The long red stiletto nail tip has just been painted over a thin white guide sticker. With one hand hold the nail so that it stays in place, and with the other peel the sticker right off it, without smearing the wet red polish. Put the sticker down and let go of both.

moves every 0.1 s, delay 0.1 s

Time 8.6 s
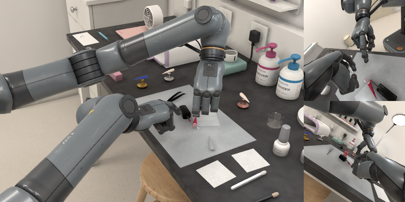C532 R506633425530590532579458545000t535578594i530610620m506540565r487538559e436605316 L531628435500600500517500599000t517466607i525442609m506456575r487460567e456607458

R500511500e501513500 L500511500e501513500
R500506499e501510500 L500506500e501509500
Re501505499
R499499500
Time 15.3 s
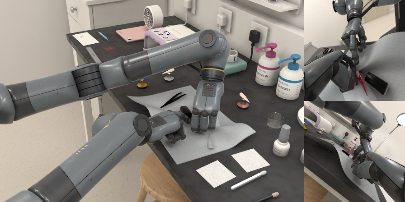C532 R513641427535588531574453548000t535578594i530610620m506540565r487538559e436609322 L532642437500600500523500597000t517460607i524450609m506456569r487460561e457615457

hold
L500499500
hold
hold
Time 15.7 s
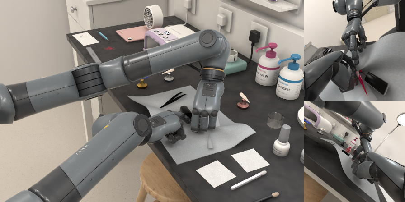C532 R513641427535588531574453548000t535578594i530610620m506540565r487538559e436609322 L532642437500600500523500597000t517460607i524450609m506456567r487459560e457615457

hold
hold
L500498499
hold
L500498500
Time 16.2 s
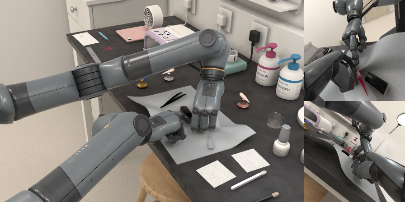C532 R513641427535588531574453548000t535578594i530610620m506540565r487538559e436609322 L532641437500600500523500597000t517460608i524450609m506456567r487459560e457615456

hold
hold
hold
hold
L499501500
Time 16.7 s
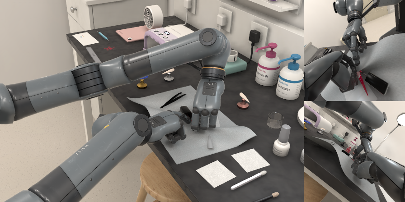C532 R513641427535588531574453548000t535578594i530610620m506540565r487538559e436609322 L532641437500600500523500597000t517460608i524450609m506456567r487459560e457615456

L499502500
L500502500
L500502500
Lt500500499i500500499m500500502r500500501
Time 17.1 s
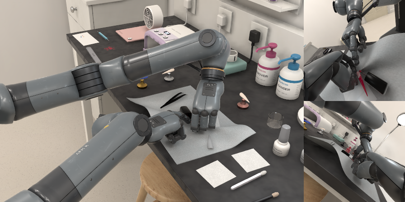C532 R513641427535588531574453548000t535578594i530610620m506540565r487538559e436609322 L532642438500600500523500597000t517460608i524450609m506456567r487459560e457615457

Lt500504500i500494500m500500505r500501504
Lt500508501i501490500m500500507r500500506
Lt500508501i501490501m500500506r500501505
Lt500507501i501493501r500500503
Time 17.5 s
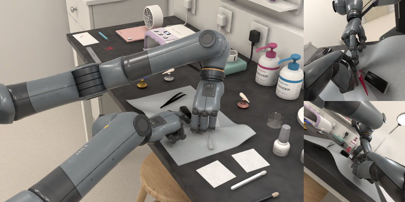C532 R513641427535588531574453548000t535578594i530610620m506540565r487538559e436609322 L532642438500600500523500597000t517463607i525445608m506456572r487459564e457615457

Lt500506500i500497500
hold
hold
hold
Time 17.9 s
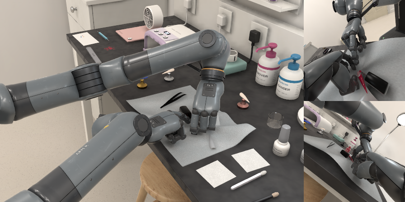C532 R513641427535588531574453548000t535578594i530610620m506540565r487538559e436609322 L532642438500600500523500597006t517470607i525439609m506456575r487459566e457615457

Lt500499500i500501500
L500499499t500497499i500502499m500500497r500500497
L500497499
L500497500i500502499m500500497r500500497
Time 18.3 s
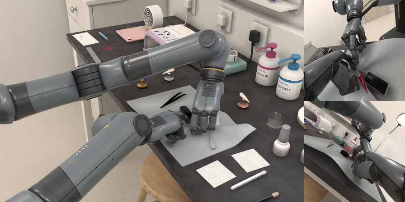C532 R513641427535588531574453548000t535578594i530610620m506540565r487538559e436609322 L532642437500600500523500597005t517469607i525440608m506456574r487459566e457615457

Lt500500501i500498501m500500502r500500503
hold
Li500498501r500500503
hold
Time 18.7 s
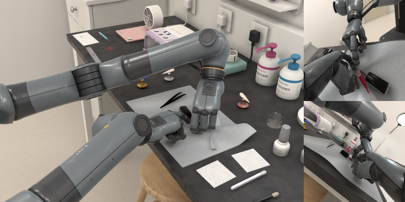C532 R513641427535588531574453548000t535578594i530610620m506540565r487538559e436609322 L532641438500600500523500597004t517468607i525439608m506456574r487460566e457615456

hold
L500500501
L500500502
hold
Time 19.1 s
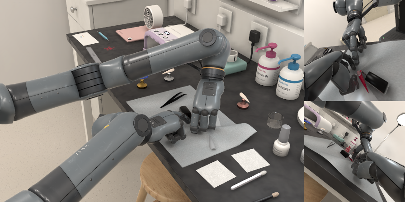C532 R513641427535588531574453548000t535578594i530610620m506540565r487538559e436609322 L532641438500600500523500597004t517468607i525439609m506456575r487459567e457615456

L500500501
hold
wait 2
L500500499t500497500i500502500
Lt500495500i500505500
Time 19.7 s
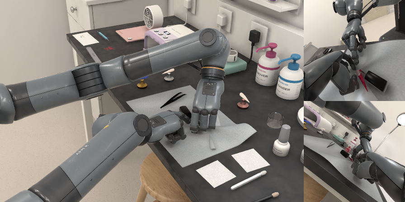C532 R513641427535588531574453548000t535578594i530610620m506540565r487538559e436609322 L532641438500600500523500597004t517468607i525439609m506456575r487459567e457615456

hold
Lt500496500i500505500
Li500505500
Lt500497500i500505500
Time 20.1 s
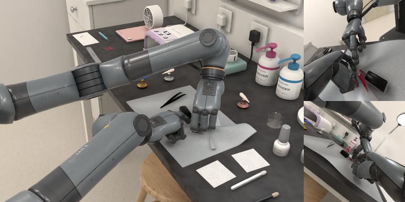C532 R513641427535588531574453548000t535578594i530610620m506540565r487538559e436609322 L532642438500600500523500597000t517463607i525444609m506456575r487459567e457615456

Lt500497500i500505500
Lt500496500i500505499
Lt500496500i500505499
Lt500495500
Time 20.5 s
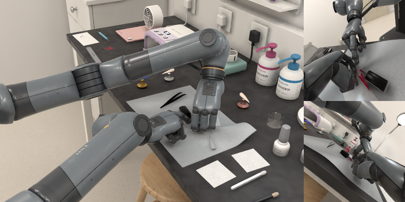C532 R513641427535588531574453548000t535578594i530610620m506540565r487538559e436609322 L532642438500600500523500597000t517461608i524449609m506456575r487459567e457615456

Lt501495499
Lt501494499
Lt501497498
Lt501495497i499505496m500500497r500500497
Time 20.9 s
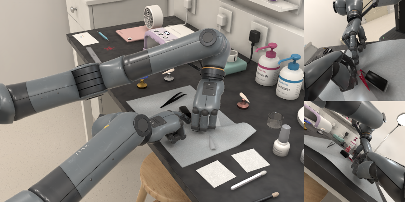C532 R513641427535588531574453548000t535578594i530610620m506540565r487538559e436609322 L532641438500600500523500597000t517459609i524450610m506456575r487459567e457615456

hold
Lm500500497r500500497
Lm500500497r500500497
Lm500500497r500500497
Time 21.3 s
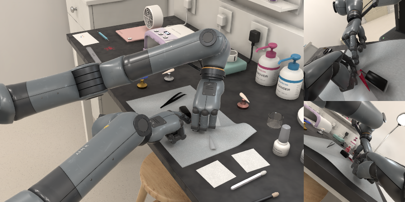C532 R513641427535588531574453548000t535578594i530610620m506540565r487538559e436609322 L532641438500600500523500597000t516459608i524450609m506456572r487459564e457615456

Lm500500497r500500497
Lm500500497r500499498
hold
L500499500r500499499
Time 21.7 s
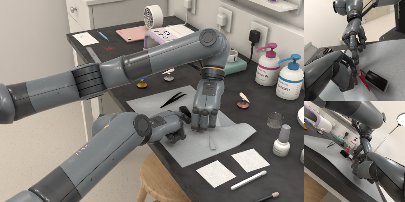C532 R513641427535588531574453548000t535578594i530610620m506540565r487538559e436609322 L532642438500600500523500597000t516459608i524450609m506456568r487459560e457615456

L500498500
hold
hold
hold
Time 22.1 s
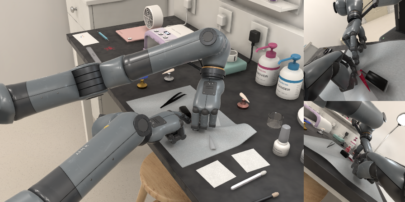C532 R513641427535588531574453548000t535578594i530610620m506540565r487538559e436609322 L532641438500600500523500597000t516459608i524450609m506456567r487458560e457615456

hold
hold
hold
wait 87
R503501502500499499500
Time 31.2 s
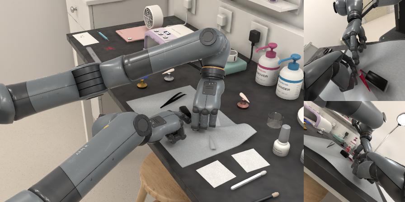C532 R513641427535588531574453548000t535578594i530610620m506540565r487538559e436609322 L532641438500600500523500597000t516459608i524450609m506456567r487458560e457615456

R507502503e498498508 L500499499
R509503504500499499500e498496510 Le500500500
R509503504500498499500e498499511 L500500499
R507504503500498499500e499501509 L500500498
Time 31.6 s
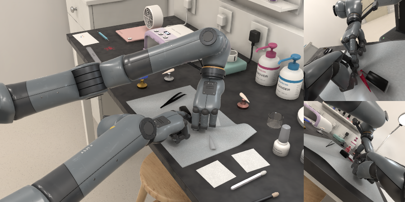C532 R517643429536588531572453550000t535578594i530610620m506540565r487538559e435608326 L532641438500600500523500597000t516459608i524450609m506456567r487458560e457615456

R505503502500499498500e500501506
R503502501e498502503
Re500500502
hold
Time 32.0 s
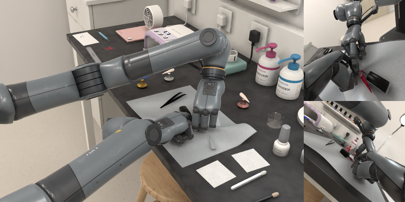C532 R518644430537587532571451551000t535578594i530610620m506540565r487538559e435609328 L532641437500600500523500597000t516459608i524450609m506456567r487458560e457615456

hold
hold
hold
hold
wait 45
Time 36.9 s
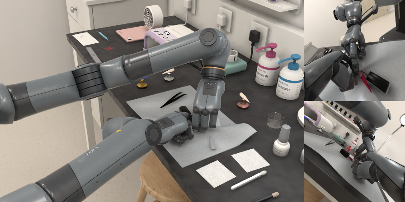C532 R518644430537587532571451551000t535578594i530610620m506540565r487538559e435608328 L532641437500600500523500597000t516459608i524450609m506456567r487458560e457615456

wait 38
R499501501 Lt502496498i500504497m500500501
Re501498502 Lt501500499i500500499m500500504r500501503
R499501502 Lt501503499i500495499m500500506r500502506
R499501502 Lt501504500i500494500m500500506r500501507
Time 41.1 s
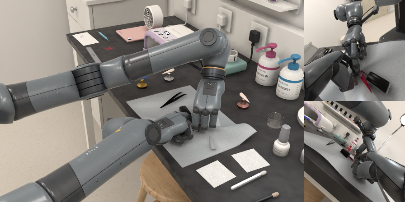C532 R518644430537587532571451551000t535578594i530610620m506540565r487538559e434608328 L532641437500600500523500597000t516460608i524449609m506456569r487459561e457615456

R498502502 Lm500500505
R499502500
Lt500501500m500500501
hold
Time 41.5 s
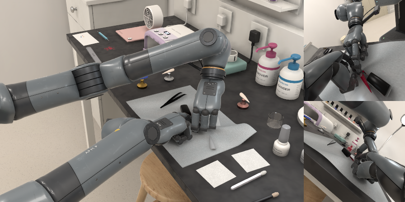C532 R518645431537587532571451551000t535578594i530610620m506540565r487538559e434608329 L532641437500600500523500597000t517463608i525444609m506456575r487459567e457615456

hold
hold
R500500500e500498501 L499500501
Re500495502 L499500502
R500500500 L499500503
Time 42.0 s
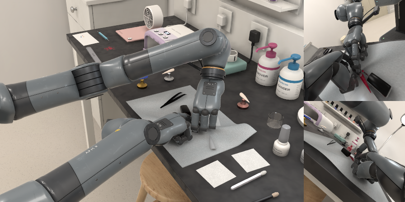C532 R518645431537587532571451551000t535578594i530610620m506540565r487538559e434608329 L532641438500600500523500597000t517463608i525444609m506456575r487459567e457615456

L499500503
hold
hold
hold
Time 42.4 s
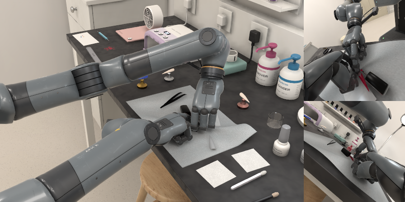C532 R518645431537587532571451551000t535578594i530610620m506540565r487538559e434607329 L532641439500600500523500597000t517463608i525444609m506456575r487459567e457615457

L500500501
L500500502
L500501501
L500502500
hold
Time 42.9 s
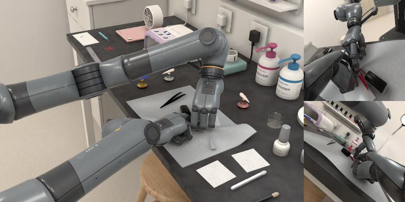C532 R518645431537587532571451551000t535578594i530610620m506540565r487538559e434607329 L532641439500600500523500597000t517463608i525444609m506456575r487459567e457615457

hold
hold
hold
L500500499500495500500t500501500
L501500499500491499500
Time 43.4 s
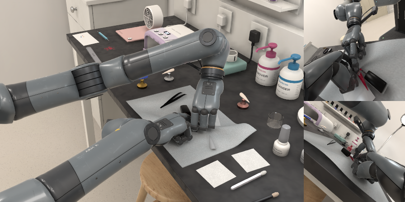C532 R518645431537587532571451551000t535578594i530610620m506540565r487538559e434607329 L532642439500600500523500597000t517463608i525444609m506456575r487459567e457615457

L500500500500493500500
hold
hold
R500500500
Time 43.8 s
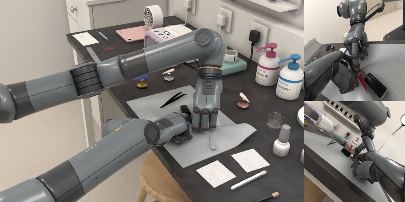C532 R518645431537587532571451551000t535578594i530610620m506540565r487538559e434607329 L532642439500600500514500599000t517464608i525444609m506456575r487459567e455616459

hold
hold
hold
L500501500
hold
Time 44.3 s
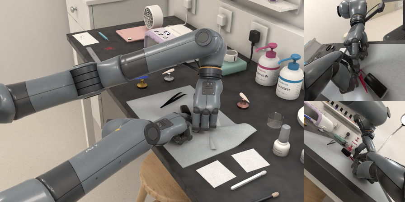C532 R518645431537587532571451551000t535578594i530610620m506540565r487538559e434607329 L532642439500600500514500599000t517464608i525444609m506456575r487459567e455616459

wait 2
Lt501500500
Lt501498500i500502500
Lt500495500i499505500
hold
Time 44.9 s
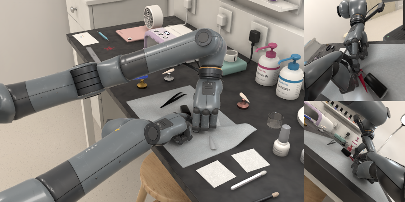C532 R518645431537587532571451551000t535578594i530610620m506540565r487538559e434607329 L532642439500600500514500599000t518463607i525444609m506456575r487459567e455616459

Lt500496500i500505499
Lt500496500i500505499
Lt500496500
hold
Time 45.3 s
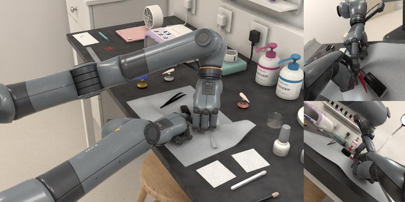C532 R518645431537587532571451551000t535578594i530610620m506540565r487538559e434607329 L532642439500600500514500599000t517459608i524449609m506456575r487459567e455616459

Lt501495499
Lt501497499i500501499
Lt501497498i500503497m500500499r500500499
Li500504497m500500497r500500497
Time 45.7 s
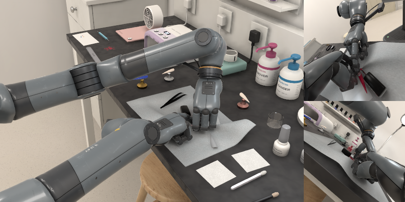C532 R518645431537587532571451551000t535578594i530610620m506540565r487538559e434607329 L532642439500600500514500599000t517459608i524449610m506456575r487459567e455616459

hold
Lm500500497r500500497
Lt501497499m500500497r500500497
Lm500500497r500500497
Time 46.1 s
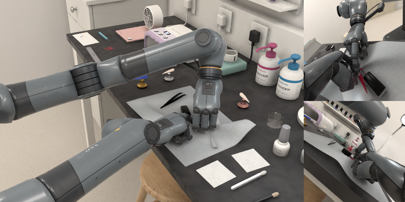C532 R518645431537587532571451551000t535578594i530610620m506540565r487538559e434607329 L532642439500600500514500599000t517459607i524450609m506456572r487459564e455616459

Lm500500497r500500497
L500500500m500500497r500499498
L500499500
L500498500
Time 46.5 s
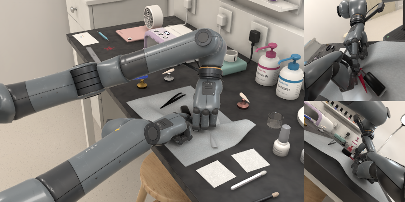C532 R518645431537587532571451551000t535578594i530610620m506540565r487538559e434607329 L532642439500600500514500599000t517459607i524449609m506456568r487459560e455616459

L500497500
hold
L500499500
hold
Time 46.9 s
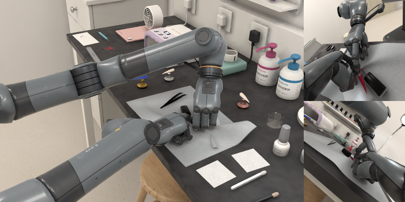C532 R518645431537587532571451551000t535578594i530611620m506540565r487538559e434607329 L532641439500600500514500599000t516459608i524449609m506456567r487458560e455616459

Ri500499501
Li500503498
hold
R500501500e500497502 Lm500500501
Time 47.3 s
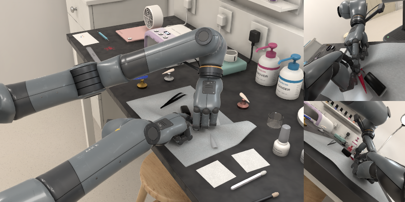C532 R518645431537587532571451551000t535578594i530610621m506540565r487538559e434607329 L532641439500600500514500599000t516459608i524449609m506456567r487458560e455616459

Re500497502
Ri500500499
R500501499
Ri500499500
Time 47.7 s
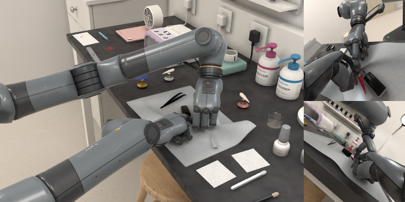C532 R518645431537587532571451551000t535578594i530610621m506540565r487538559e434606330 L532641439500600500514500599000t516459608i524449609m506456568r487458560e455616459

Li500503499r500500501
Rt500499501 Li500504498
Lm500500501
hold
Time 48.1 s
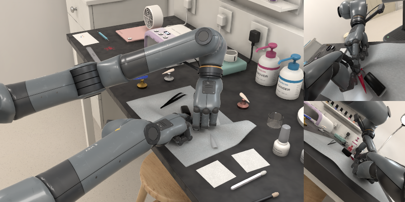C532 R518645431537587532571451551000t535578594i530610620m506540565r487538559e434606329 L532641439500600500514500599000t516459608i524449609m506456568r487458561e455616459

hold
R500501500t500498501 L500499500
Re500497502
Ri500498501 L500499500
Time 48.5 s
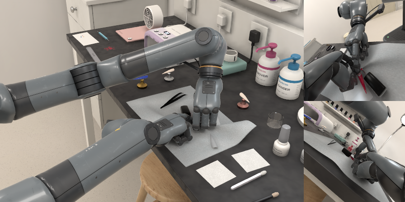C532 R518645431537587532571451551000t535578594i530610620m506540565r487538559e434606330 L532641439500600500514500599000t516459608i524449609m506456569r487458561e455615459

Rt500498502
R500502500
hold
hold
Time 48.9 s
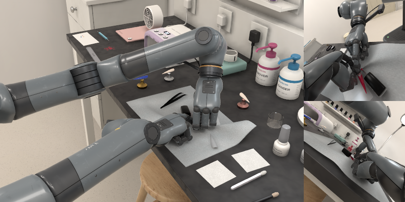C532 R518645431537587532571451551000t535577594i530610621m506540565r487538559e434605330 L532641439500600500514500599000t516459608i524449609m506456569r487458561e455615459

R500502500500500501500
R500501499500499503500t500498503
R500500499500498504500e500502501
R501500499500498505500 Le498497503
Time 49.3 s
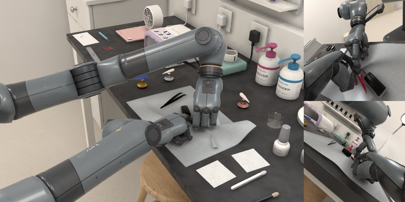C532 R518645430534588533572453551000t535577595i530610620m506540565r487538559e434606330 L532641439500600500514500599000t516459608i524449609m506456569r487458561e455616459

R500500499500498505500 Lt501498499i500502499
R500500499 Li500503498
Rt500501500 Li500502499
hold
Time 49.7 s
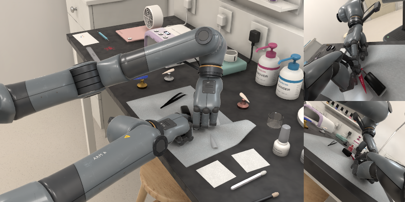C532 R518645430529590534573456553000t535576596i530610621m506540565r487538559e434608330 L532641439500600500514500599000t516459608i524449609m506456569r487458561e455615459

Li500503498
R500500500t500500499
Rt500500499
hold
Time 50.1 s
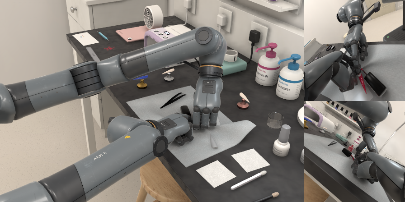C532 R518645430529589534573456553000t535577596i530610621m506540565r487538559e434608330 L532641439500600500514500599000t516459608i524449609m506456569r487458561e455615459

hold
R500499500
R500498500e500495502
R500497500e499492501
